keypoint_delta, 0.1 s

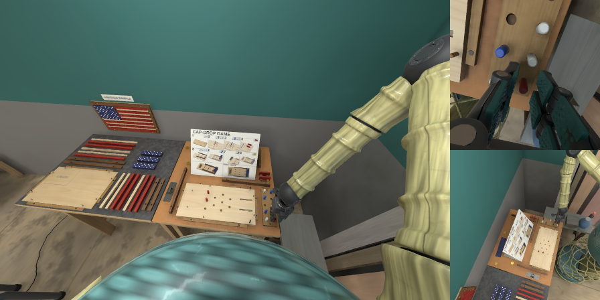R 255 770 286, 0 100 0, 99 0 -11, 26. Base. Camera 1684, 0 72 69, 100 0 0

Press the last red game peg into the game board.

R500517500 B500500500
